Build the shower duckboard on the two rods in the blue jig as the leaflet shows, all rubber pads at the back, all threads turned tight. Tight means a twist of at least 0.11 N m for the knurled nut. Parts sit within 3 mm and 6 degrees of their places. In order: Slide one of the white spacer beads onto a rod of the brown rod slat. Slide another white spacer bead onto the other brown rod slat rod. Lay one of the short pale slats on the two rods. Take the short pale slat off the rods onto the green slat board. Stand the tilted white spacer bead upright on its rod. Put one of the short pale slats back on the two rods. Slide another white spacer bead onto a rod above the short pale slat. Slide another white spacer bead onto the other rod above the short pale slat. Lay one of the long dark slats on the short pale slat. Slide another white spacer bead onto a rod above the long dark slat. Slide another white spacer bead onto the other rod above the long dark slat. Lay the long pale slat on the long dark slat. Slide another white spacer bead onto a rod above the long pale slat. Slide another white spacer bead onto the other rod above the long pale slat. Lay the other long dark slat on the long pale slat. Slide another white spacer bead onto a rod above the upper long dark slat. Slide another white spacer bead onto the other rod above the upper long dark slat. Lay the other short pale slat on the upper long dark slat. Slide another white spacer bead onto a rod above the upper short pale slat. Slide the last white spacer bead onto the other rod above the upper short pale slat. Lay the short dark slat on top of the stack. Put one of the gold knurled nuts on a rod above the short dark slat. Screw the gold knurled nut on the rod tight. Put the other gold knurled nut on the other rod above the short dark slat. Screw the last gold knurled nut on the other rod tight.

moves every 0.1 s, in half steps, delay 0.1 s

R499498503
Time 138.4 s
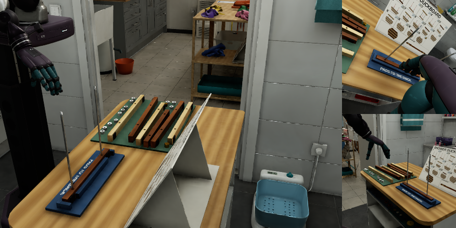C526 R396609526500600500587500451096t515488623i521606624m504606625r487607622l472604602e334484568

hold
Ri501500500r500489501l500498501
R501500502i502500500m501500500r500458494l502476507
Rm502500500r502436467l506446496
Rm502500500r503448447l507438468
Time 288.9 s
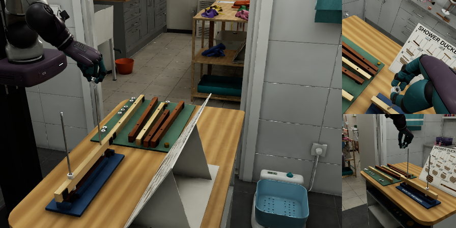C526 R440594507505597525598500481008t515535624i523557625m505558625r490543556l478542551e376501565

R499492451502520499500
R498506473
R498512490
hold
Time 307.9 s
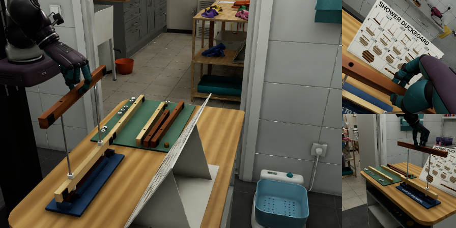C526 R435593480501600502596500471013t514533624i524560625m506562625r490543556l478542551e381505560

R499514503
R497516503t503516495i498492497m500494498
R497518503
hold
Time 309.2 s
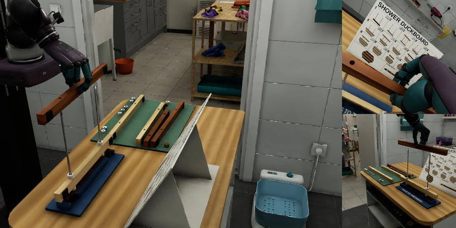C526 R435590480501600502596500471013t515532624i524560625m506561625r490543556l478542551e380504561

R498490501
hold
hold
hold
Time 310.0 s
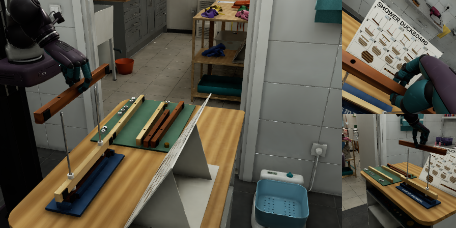C526 R435594480501600501595499469013t515532624i524560625m506561625r490543556l478542551e380505560

R498516501
R499516503
R499514503
R498512501
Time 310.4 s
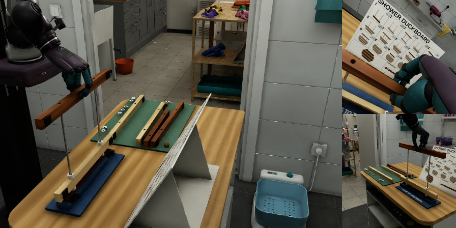C526 R435597481501600501595499469013t515532624i524560625m506561625r490543556l478542551e380505559

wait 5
R497498503
hold
hold
R499496503
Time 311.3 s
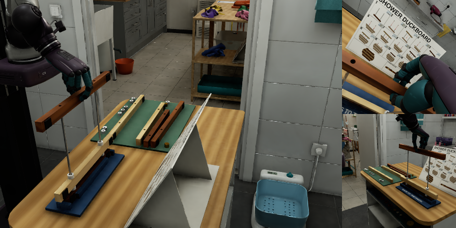C526 R435598481501600501595499469013t515532624i524560625m506561625r490543556l478542551e381506559

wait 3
R499510503
R499524503
R499548503e513514482
R498568501
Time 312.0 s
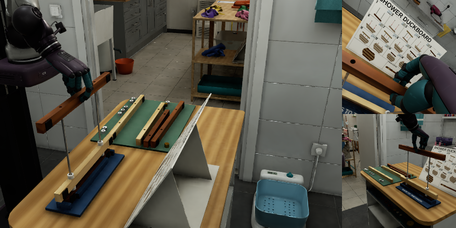C526 R435602481501600501595499469013t515532624i524560625m506561625r490543556l478542551e381507557

R497582503
R496586501
R499588503
R499588503
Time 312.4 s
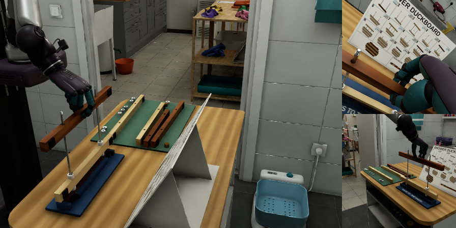C526 R435617481501600501595499469013t515532624i524560625m506561625r490543556l478542551e383512550

R499588503
R497588503
R497586503e508542452
R499582503
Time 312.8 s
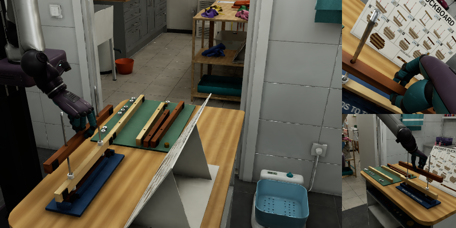C526 R435632481501600501595499469013t515532624i524560625m506561625r490543556l478542551e384519541

R499564503
R499544503
R499522503
hold
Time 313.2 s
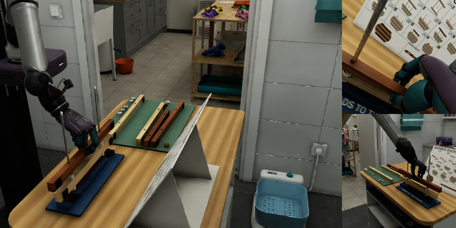C526 R435643481501600501595499469013t515532624i524560625m506561625r490543556l478542551e385524536

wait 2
Rt501512496i499494498m500495498
Rt500504499i500498499m500498499
Rt500499500i500501500m500501500
Rt500497500i500503500m500503500
Rt500495500i500505500m500505500
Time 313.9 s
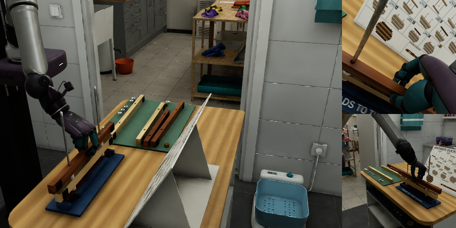C526 R435644481501600501595499469016t514531624i524561625m506562625r490543556l478542551e385524536

hold
Rr500499502l500499501
Rr500498503l501498503
R498496501t501499500i500501501m500501500r500498507l501498506
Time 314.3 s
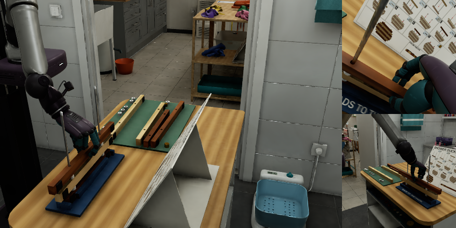C526 R435644481501600501595499469024t514527624i524566625m506567625r490543557l478541552e385524536

R498486501i500501501r500499504l500500504
R498472501l500500502
R497454503500504500500r500500502l500500502
R496446506500510500500
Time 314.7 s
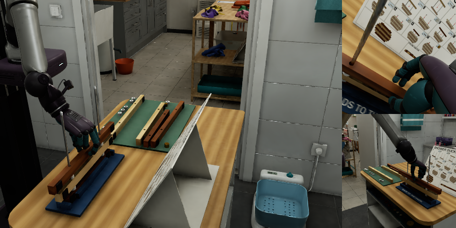C526 R435640481501600501595499469026t515526624i524567626m506567625r490541562l478540556e385522538

R493456511502518499500r500500502
R490476514502526499500r500500502l500500502
R487492518502536499500
R485498518502542499500i500501500
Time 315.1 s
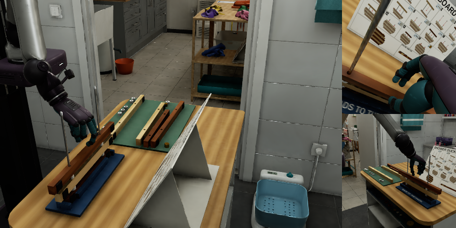C526 R434634482502600502590499457026t515526624i524567626m506567625r490541564l478540559e384516544

R486500520502544499500r500499501
R484500521502544499500e491482522
R484500521500544500500e490484519
R484502521500544500500e505486526
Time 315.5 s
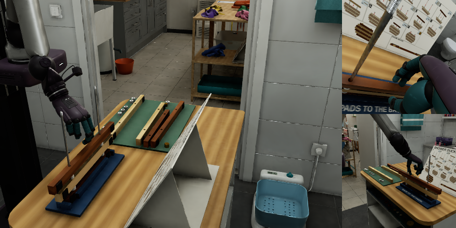C526 R432635485503600502575499434027t515526624i524568626m506567625r490540566l478540559e382513548

R482502521502544499500e539488541
R483504523502544499500e569492560
R488502524501546497500e585498573
R490502529499546498500e587504579
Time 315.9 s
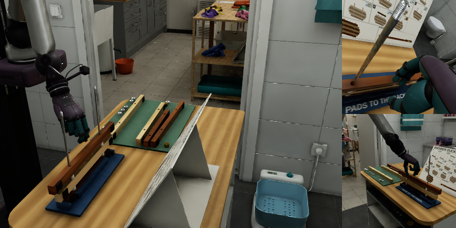C526 R429635489504600502554500416027t515526624i524568626m506567625r490540566l478540559e391511557

R491504540499546498500e588508589
R496506553500546500500e591516601
R502508568500546500500e591524618
R507512581499544498500e584530629
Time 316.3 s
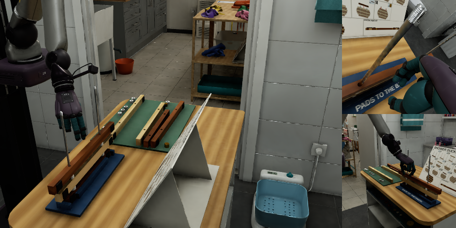C526 R428637497506600501528500404027t515526624i524568626m506567625r490540566l478540559e407514574

R511514598499544498500e571534638
R515518610499544498500e552532639
R519520621499546498500e530524632
R521520625499546498500e508514612
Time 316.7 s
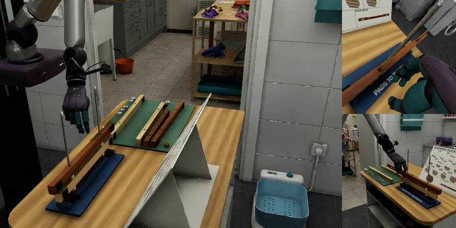C526 R431640518507600499496500400027t515526624i524568626m506567625r490540566l478540559e417519599

R522522628499544498500e491502584
R521524631502544499500e482492554
R523524630502544499500e480486527
R525522630502544499500e485486506
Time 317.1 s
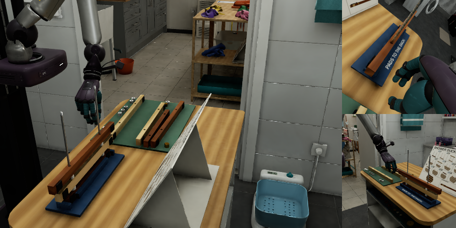C526 R435643538508600497471499404027t515526624i524568626m506567625r490540566l478540559e415519612

R525522630501544497500e492492490
R523522630501544497500e502498482
R523524630501544497500e514508474
R525522630502544499500e523516470
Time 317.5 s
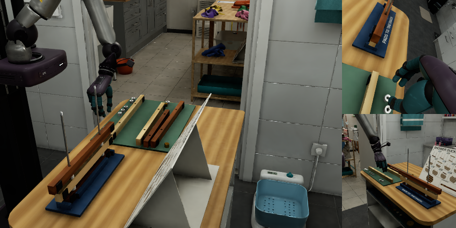C526 R439648562508599494446499416027t515526624i524568626m506567625r490540566l478540559e415518611

R525522630502546499500e531524467
R526524627502544499500e537532467
R522532618501540497500e546544462
R520540599501534497500e549552460
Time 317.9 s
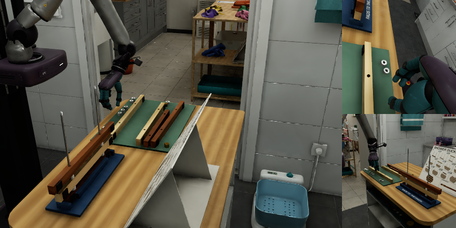C526 R444653587507599490423499436027t515526624i524568626m506567625r490540566l478540559e421524606

R514540565502524499500e542548465
R506536534e531538474
R502522512e519524478
R501512502e510512481
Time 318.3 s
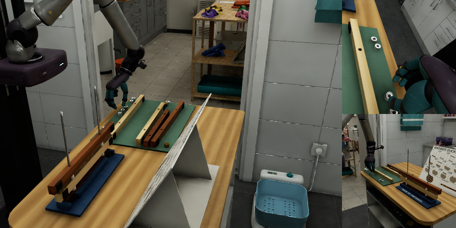C526 R445659596505599490417499445027t515526624i524568626m506567625r490540566l478540559e427531601

Re503504486
hold
hold
hold
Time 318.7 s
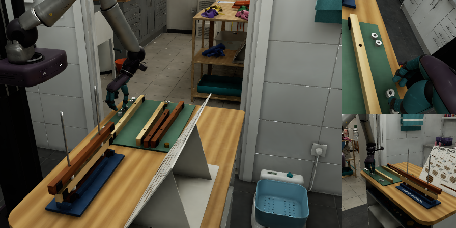C526 R446660596506599490417499445027t515526624i524568626m506567625r490540566l478540559e428532600

hold
hold
hold
R497500497
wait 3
R497506499
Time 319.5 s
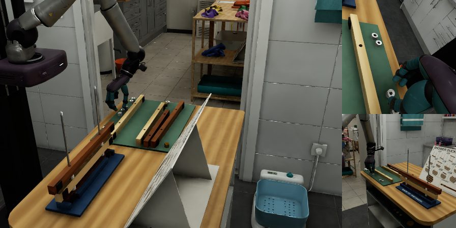C526 R445660596506599490417499445027t515526624i524568626m506567625r490540566l478540559e428532600

R497512499e510512486
R499522498e515522477
R499528498501502497500e516526481
R497528499
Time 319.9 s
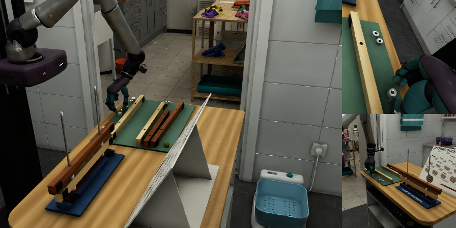C526 R446664596506599490416500445027t515526624i524568626m506567625r490540566l478540559e430535597

R496522501
R496512500
R497504499
hold
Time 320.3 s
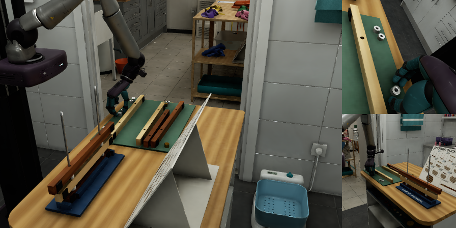C526 R445667596507599491416500445027t515526624i524568626m506567625r490540566l478540559e431537597

Rt500505500i500494500m500496500
hold
Rt500505500i500494500m500496500
Rt500504500i500494500m500495500
Rt500504500i500494500m500496500
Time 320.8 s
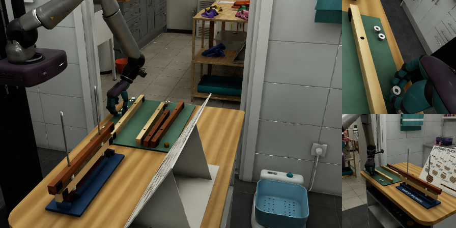C526 R445667596507599491416500445016t515531624i524561626m506563625r490540566l478540559e431537597

Rt500504500m500495500
Rt500499500i499498499m500495500
Rt500503499i499497499m500499500
Rt501509497i499494498m500497498r500500498l501500498
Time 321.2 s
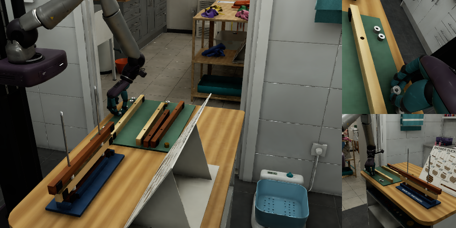C526 R445667596506599491416500445012t515532625i524558626m507560626r490540566l478540559e431537597

Rt501516495i499493498m499496497r500500497
Ri499493497m499494497l501501497
Rr500500497
Rm500492497r500500497l501500498
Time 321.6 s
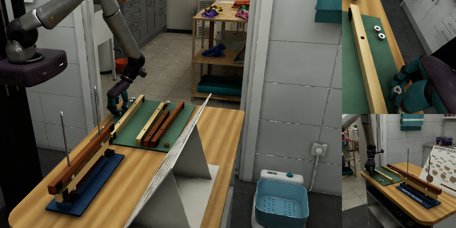C526 R446667596507599491416500445007t515535624i524555625m506561625r490540563l479540557e431537597

Ri499496499l500500498
Rr500500497l500500498
hold
R497496499r500501497l500501498
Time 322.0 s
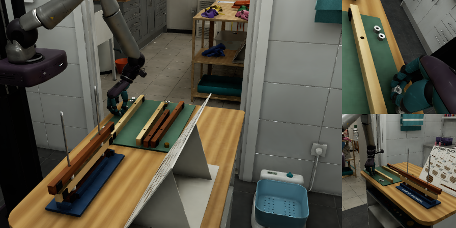C526 R445667596507599491416500445007t515535624i524555625m506560625r490540559l479540554e431537597

R497486499
R497470499
R499444496r500501498l500501498
R497422493500498500500
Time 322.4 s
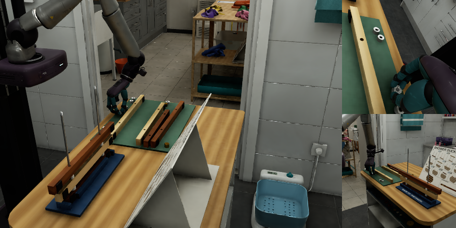C526 R445663596507599491416500445007t515535624i524555625m506561625r490541558l478541553e429534596

R495412470498492501500
R489416442497488499500r499502499
R484428412497482499500
R479438393497478499500
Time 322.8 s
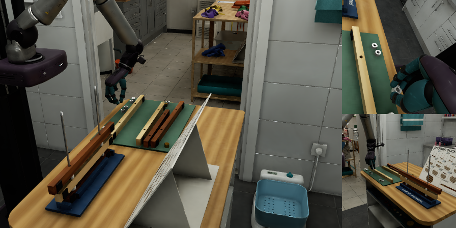C526 R444647587508599490420500440007t515535624i524555625m506561625r490543556l478542551e419521591

R478444382497474499500e438442470
R479444380497474497500
R479444382497474497500
R477444381497474497500
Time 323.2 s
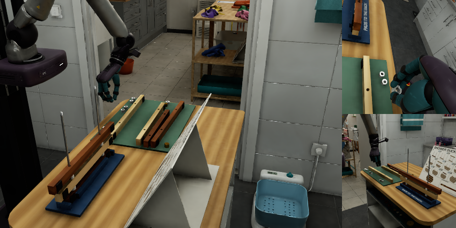C526 R441638568510599490430501429007t515535624i524555625m506561625r490543556l478542551e407511585

R477446381497474497500
R477446381497474497500
R479446380497474497500
R479444380497474497500
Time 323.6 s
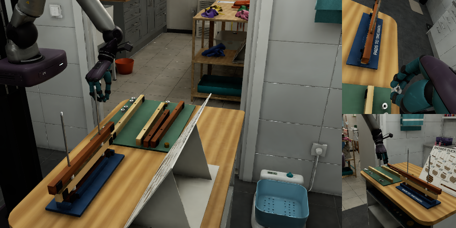C526 R438628547514599491442501418007t515535624i524555625m506561625r490543556l478542551e394504580

R479444380497474497500
R477444381496474495500
R477446381496474495500
R477446381496474495500
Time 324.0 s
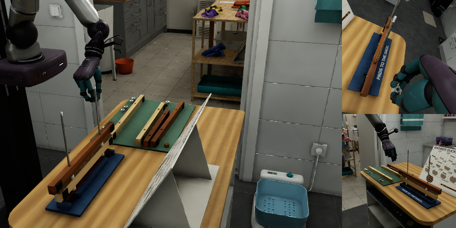C526 R435618525517598493457501410007t515535624i524555625m506561625r490543556l478542551e383500578

R479444380499474496500
R479444380499474496500
R479444380499474496500
R479444380496474495500m500491496
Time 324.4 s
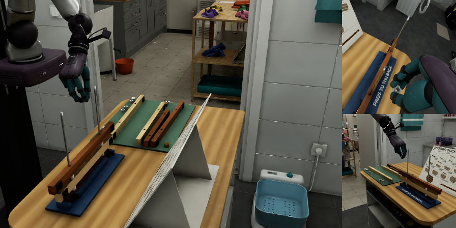C526 R431609503520598495472501404007t515535624i524555625m506561625r490543556l478542551e376499574

R479444380498474494500
R479444380499474496500
R477444381499474496500
R478446382499474496500
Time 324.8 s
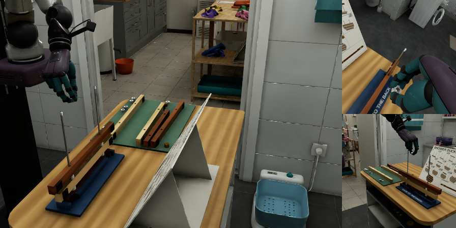C526 R428599481523597498488501401007t515535624i524555625m506561625r490543556l478542551e369500565

R479456393499476496500
R482470406499478496500e444532425
R487492437499484496500e454530438
R491508465e469522458
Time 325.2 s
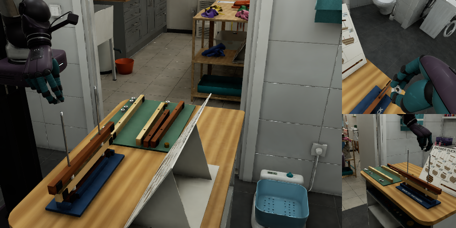C526 R425592462525597502503501400007t515535624i524555625m506561625r490543556l478542551e360505552

R496512489
R499508498
hold
hold
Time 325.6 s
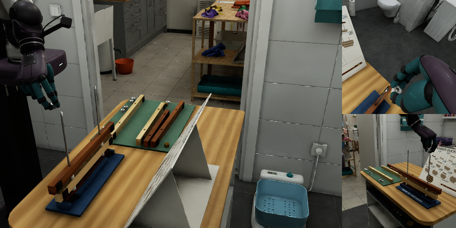C526 R425594459526597502505501400007t515535624i524555625m506561625r490543556l478542551e359507549

hold
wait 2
R500498504
R500496506
hold
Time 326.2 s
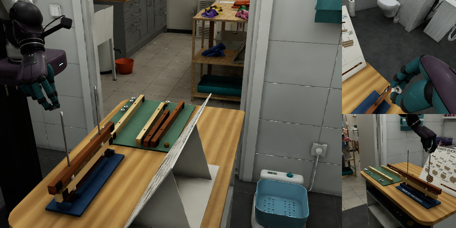C526 R425594459526597502505501400007t515535624i524555625m506561625r490543556l478542551e359507549

hold
hold
hold
R509502501499500498500
R521504499t501511496m499490495
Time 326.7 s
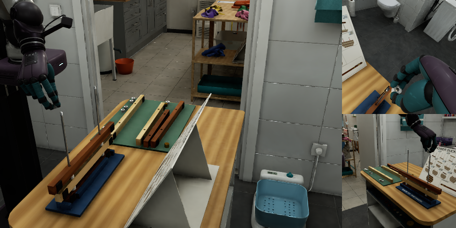C526 R426594459526596502505500400007t515535624i524555625m506561625r490543556l478542551e359507549

R522506501
R515506501497500499500
R504508500
R501514502
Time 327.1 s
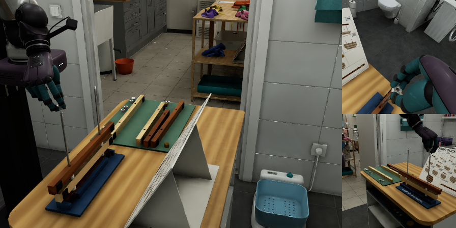C526 R429595459527596501505499400007t515535624i524555625m506560624r490543556l478542551e361508548

R499520503
R497530503
R497550503
R497570503
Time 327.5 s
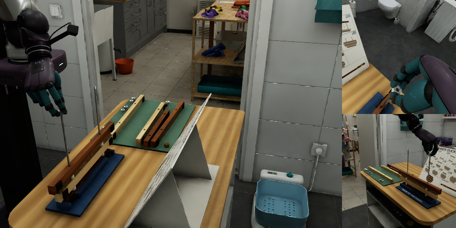C526 R428601459527596501505499400007t515535624i524555625m506560624r490543556l478542551e363509547

R499590503
R499600503
R499606503e562534473
R499604503e573538477
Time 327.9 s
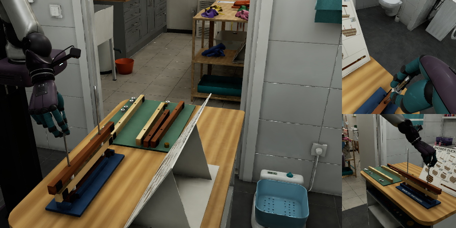C526 R428619459527596501505500400007t515535623i524555625m506560624r490543556l478542551e370514541

R499600503500500500500e581540483
R499590503
R499568503
R499544503
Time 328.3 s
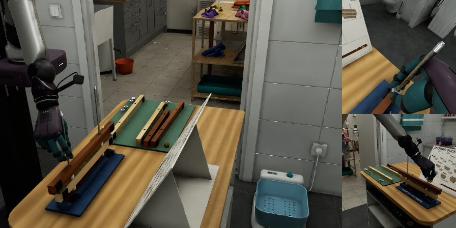C526 R429636459527596501506500400007t515535623i524555625m506560624r490543556l478542551e384521538

R497520503
hold
R499500503
hold
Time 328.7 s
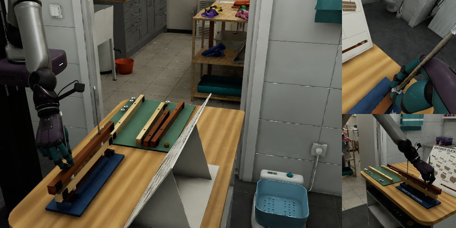C526 R428638459527596501505500400007t515535623i524555625m506560624r490543556l478542551e387523538

hold
Rt500506498i499498499m500495498
Rt500501500i500499500m500499500
Rt500498500i500502500m500502500
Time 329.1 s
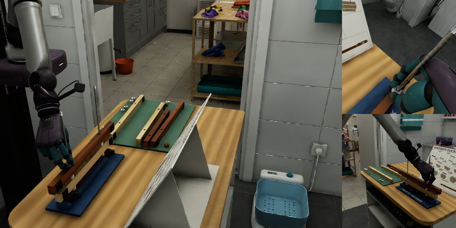C526 R429639459527596501505500400008t515534624i524555625m506560624r490543556l478542551e387523538

Rt500496500i500504500m500504500
Rt500493500i500511500m500508500r500499502l500499501
Rt500493501i500513500m500509501r501496503l501498505
Ri500509500m501509501r500499505l500499503
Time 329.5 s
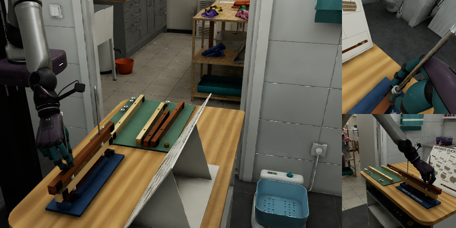C526 R429639459527596501505500400023t515528624i524565625m506567624r490542557l478541552e387523539

Ri499503500m501507501r500499504l501498505
R492496501r500501505l501499504
R484488502r500499505
R470478507500502500500i500499500m500501501l500500502
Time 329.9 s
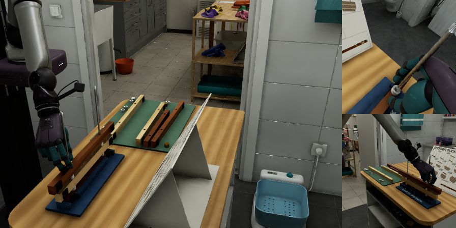C526 R427638459527596501505500400030t515526625i523568625m507573625r490541563l479539558e386522538

R459466517500504500500m500495500r500500502l500500502
R462468540501510502500r500500501
R478478566501518502500m500495500r500500501
R499488590500526504500
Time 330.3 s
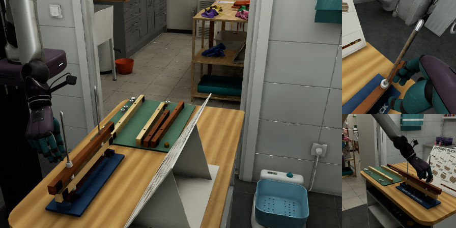C526 R421633466526597499497500400027t515526625i524567625m507568625r490540566l479539560e387516546

R511492605500530504500
R516494611500532506500
R516498618500534506500
R516504624500536506500e568504632
